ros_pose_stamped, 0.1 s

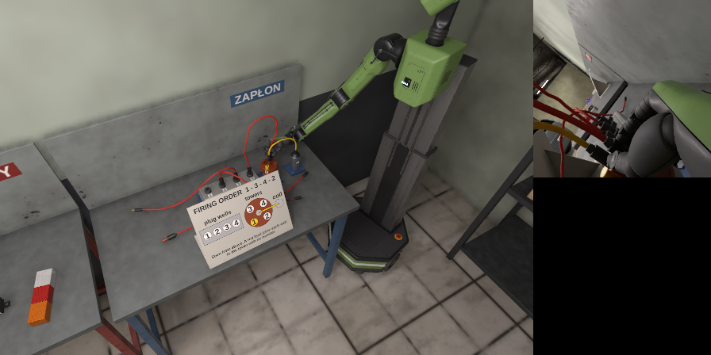R 537 -391 148, 84 54 -7, 54 -84 -1, 8, tips 17 36 124, 18 58 125, 5 59 125, -10 44 55. Base. Camera 1348 533 1348, -43 -51 -75, -76 65 -1
pose: {position: {x: 0.5373, y: -0.3910, z: 0.1482}, orientation: {x: -0.703, y: -0.204, z: -0.653, w: 0.195}}
gripper: {position: 0.0076}
thumb: {thumb_x: 0.0173, thumb_y: 0.0358, thumb_z: 0.1237}
index: {index_x: 0.0180, index_y: 0.0582, index_z: 0.1247}
middle: {middle_x: 0.0055, middle_y: 0.0585, middle_z: 0.1248}
ring: {ring_x: -0.0100, ring_y: 0.0436, ring_z: 0.0554}
base: {forward: 0.0000, left: 0.0000, turn_left: 0.000}

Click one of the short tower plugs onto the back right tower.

pose: {position: {x: 0.5342, y: -0.3910, z: 0.1400}, orientation: {x: -0.710, y: -0.198, z: -0.647, w: 0.195}}
gripper: {position: 0.0000}
thumb: {thumb_x: 0.0168, thumb_y: 0.0703, thumb_z: 0.1062}
index: {index_x: 0.0196, index_y: 0.0381, index_z: 0.1159}
middle: {middle_x: 0.0050, middle_y: 0.0408, middle_z: 0.1154}
ring: {ring_x: -0.0099, ring_y: 0.0431, ring_z: 0.0560}
base: {forward: -0.0001, left: 0.0000, turn_left: 0.000}
